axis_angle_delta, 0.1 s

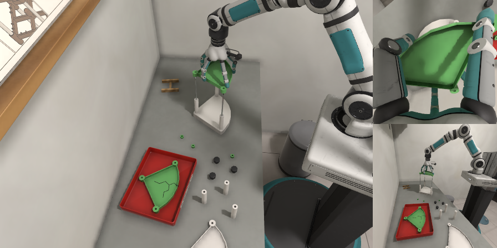R 621 -119 297, 0 0 -100, 87 49 0, 129, tips 0 -74 147, 105 -35 136, 42 58 147, -43 59 147, -105 -34 136. Base. Camera 233 787 1110, 34 -54 -77, -88 -48 -5

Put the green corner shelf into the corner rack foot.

position: -0.1 -0.1 -0.4; rotation: -0.22 -0.97 -0.11 0.1; gripper: 11.4; thumb: 0.0 3.2 -0.2; index: -0.5 0.2 0.4; middle: -1.9 -2.4 -0.2; ring: 1.8 -2.8 -0.2; little: 0.5 0.2 0.5
base: 0.0 0.0 0.0
